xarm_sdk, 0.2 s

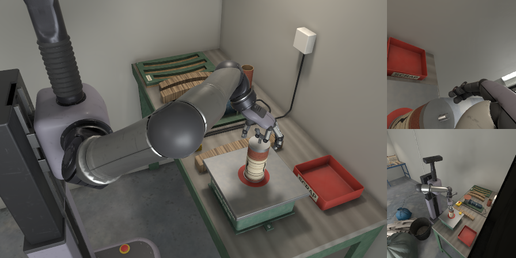R 496 -150 250, 0 0 -100, 72 -69 0, 74, tips 13 -4 105, 20 82 105, 5 83 105, -8 33 55. Base. Camera 139 -687 803, 23 73 -64, 95 -31 0
arm.set_servo_cartesian([495.7, -149.9, 249.9, 179.9, -0.3, 46.1])
arm.set_gripper_position(775)
arm.move_thumb(12.9, -3.6, 104.6)
arm.move_index(20.1, 82.5, 105.1)
arm.move_middle(5.4, 82.5, 105.3)
arm.move_ring(-8.2, 33.3, 55.0)
base.move(0.0, 0.0, 0.0)

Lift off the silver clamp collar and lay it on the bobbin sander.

arm.set_servo_cartesian([495.9, -149.7, 242.0, 179.9, -0.3, 46.1])
arm.move_thumb(13.0, -3.1, 104.9)
arm.move_index(20.0, 82.5, 105.1)
arm.move_middle(5.4, 82.2, 104.9)
arm.move_ring(-8.2, 33.3, 55.1)
base.move(-0.2, -0.1, 0.0)
